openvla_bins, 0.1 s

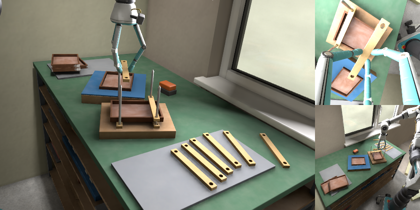R -112 -119 870, -9 89 44, -99 -1 -17, 22, tips 0 -20 199, 14 8 199, -14 9 198. Base. Camera 1290, 8 -89 -44

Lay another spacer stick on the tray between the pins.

126 131 129 128 128 128 10 128 128 128 128 128 128 128 128 128 128 128 128
